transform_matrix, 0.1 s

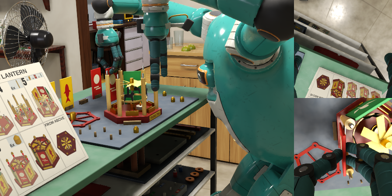R 479 -185 175, -7 4 -100, -87 48 8, 0, tips 0 -7 145, 12 9 146, -12 8 147. L 327 354 254, 0 1 -100, 11 99 1, 126, tips 0 75 145, 12 -74 147, -12 -74 147. Base. Camera 355 1257 445, 0 -97 -26, -100 1 -4
right matrix: -0.484 -0.872 -0.072 0.479 -0.875 0.482 0.043 -0.185 -0.003 0.084 -0.996 0.175; gripper: 0.000; thumb: 0.000 -0.007 0.145; index: 0.012 0.009 0.146; middle: -0.012 0.008 0.147
left matrix: -0.994 0.105 0.001 0.327 0.105 0.994 0.006 0.354 0.000 0.006 -1.000 0.254; gripper: 0.126; thumb: 0.000 0.075 0.145; index: 0.012 -0.074 0.147; middle: -0.012 -0.074 0.147
base: 0.000 0.000 0.000

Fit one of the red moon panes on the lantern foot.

right matrix: -0.476 -0.877 -0.072 0.472 -0.879 0.474 0.043 -0.180 -0.003 0.084 -0.996 0.173; thumb: 0.000 0.004 0.140; index: 0.012 0.001 0.143; middle: -0.012 -0.001 0.143
